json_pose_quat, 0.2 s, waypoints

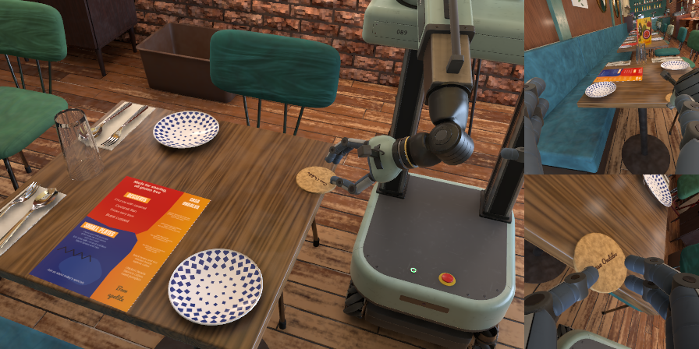R 474 -262 47, -13 -82 -56, -70 -32 63, 26, tips 0 -22 146, 12 21 147, -12 21 146. L 625 42 234, 22 -97 -7, -96 -20 -21, 126, tips 0 75 145, 12 -74 147, -12 -74 147. Camera 1268 -106 687, -72 -29 -63, -36 93 -2
{"right": {"position": [0.474, -0.262, 0.047], "rotation": [0.453, 0.802, -0.368, 0.125], "gripper": 0.026, "thumb": [0.000, -0.022, 0.146], "index": [0.012, 0.021, 0.147], "middle": [-0.012, 0.021, 0.146]}, "left": {"position": [0.625, 0.042, 0.234], "rotation": [0.367, 0.522, -0.513, 0.575], "gripper": 0.126, "thumb": [0.000, 0.075, 0.145], "index": [0.012, -0.074, 0.147], "middle": [-0.012, -0.074, 0.147]}}

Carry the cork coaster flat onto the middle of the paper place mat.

{"right": {"position": [0.475, -0.239, 0.039], "rotation": [0.508, 0.809, -0.284, 0.082], "index": [0.012, 0.022, 0.146]}}
